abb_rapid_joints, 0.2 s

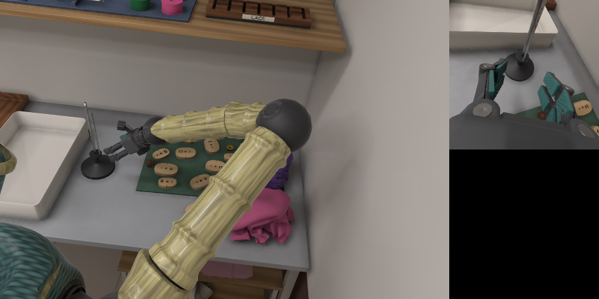R joints 127 33 42 116 -42 -10 -31, 719 24 149, 26 69 -67, 94 -35 0, 71. Torso joints 562. Base. Camera -204 -415 1058, 74 6 -67, 15 -99 8
MoveAbsJ [127.3,32.7,42.0,115.8,-41.7,-9.7,-31.1], vmax, fine, tool0;
g_MoveTo 70.9;
Set_torso [562.5];
Set_base [0.0,0.0,0.0];

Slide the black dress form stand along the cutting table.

MoveAbsJ [117.6,37.3,52.4,111.8,-38.8,-18.0,-44.4], vmax, fine, tool0;
